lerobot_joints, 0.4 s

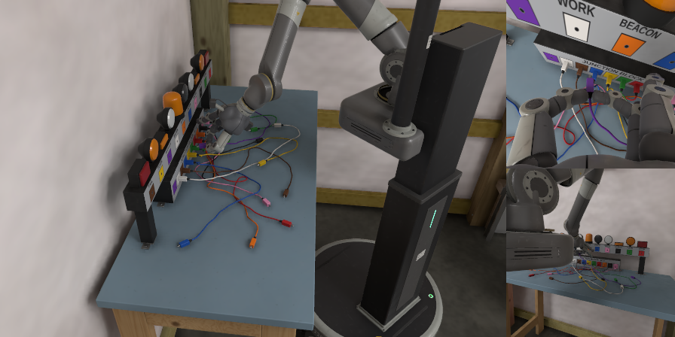R joints -15 45 46 127 52 -42 35, 414 486 982, 44 51 -74, 83 -54 12, 6, tips 0 -16 158, 30 103 173, 0 13 160, -30 98 175. Torso joints 861. Base. Camera -620 1118 1778, 63 -50 -60, -62 -78 0
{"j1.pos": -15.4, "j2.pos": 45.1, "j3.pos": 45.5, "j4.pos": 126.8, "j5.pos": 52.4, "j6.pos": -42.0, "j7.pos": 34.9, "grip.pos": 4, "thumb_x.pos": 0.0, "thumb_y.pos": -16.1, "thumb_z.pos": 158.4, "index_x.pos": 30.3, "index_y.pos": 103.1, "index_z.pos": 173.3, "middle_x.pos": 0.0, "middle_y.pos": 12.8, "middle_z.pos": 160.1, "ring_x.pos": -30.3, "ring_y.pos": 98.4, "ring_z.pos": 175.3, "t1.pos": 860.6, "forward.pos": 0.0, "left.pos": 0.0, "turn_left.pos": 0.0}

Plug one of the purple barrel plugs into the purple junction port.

{"j1.pos": -32.4, "j2.pos": 55.2, "j3.pos": 43.1, "j4.pos": 119.3, "j5.pos": 62.7, "j6.pos": -62.1, "j7.pos": 48.3, "grip.pos": 0, "thumb_x.pos": 0.0, "thumb_y.pos": -6.1, "thumb_z.pos": 152.2, "index_x.pos": 30.3, "index_y.pos": 108.1, "index_z.pos": 169.8, "middle_x.pos": 0.0, "middle_y.pos": -3.1, "middle_z.pos": 150.9, "ring_x.pos": -30.3, "ring_y.pos": 98.3, "ring_z.pos": 175.4, "t1.pos": 860.3, "forward.pos": 0.0, "left.pos": 0.0, "turn_left.pos": 0.0}
